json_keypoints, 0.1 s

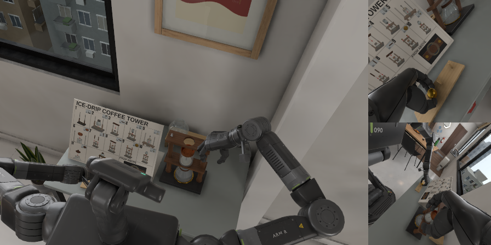R 377 -207 1123, 0 0 -100, 4 100 0, 38, tips 15 20 124, 24 74 126, 6 74 126, -10 40 66, -21 39 59. L 371 245 766, 0 0 -100, -90 44 0, 22, tips 15 -25 125, 24 -63 126, 6 -62 126, -10 -40 66, -21 -39 59. Base. Camera -253 -151 2037, 64 6 -76, 20 -98 9
{"right": {"points": [377.4, -207.0, 1242.6, 376.0, -235.8, 1122.6, 378.3, -177.8, 1122.6], "thumb": [14.9, 20.4, 124.2], "index": [23.8, 73.5, 125.8], "middle": [6.5, 73.5, 125.7], "ring": [-9.9, 40.1, 65.8], "little": [-20.8, 39.5, 59.2]}, "left": {"points": [370.5, 244.6, 886.3, 352.0, 254.5, 766.2, 389.8, 235.9, 766.3], "thumb": [15.0, -25.5, 124.8], "index": [23.9, -62.9, 126.2], "middle": [6.0, -62.3, 125.7], "ring": [-9.9, -39.8, 66.2], "little": [-21.5, -39.5, 59.2]}, "base": [0.0, 0.0, 0.000]}

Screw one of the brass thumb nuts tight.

{"right": {"points": [419.4, -188.5, 1235.3, 423.6, -217.1, 1115.2, 414.7, -159.7, 1115.3], "thumb": [15.2, 20.3, 124.9], "middle": [6.5, 73.7, 125.7], "ring": [-9.2, 40.1, 65.9], "little": [-20.5, 39.4, 59.1]}, "left": {"points": [370.3, 244.9, 885.7, 359.4, 251.1, 765.7, 382.2, 239.8, 765.7], "thumb": [16.0, -37.7, 122.2], "index": [22.9, -57.3, 124.2], "middle": [6.0, -60.5, 124.2], "ring": [-9.9, -40.3, 64.2], "little": [-21.2, -39.5, 58.6]}, "base": [0.1, 0.2, 0.000]}
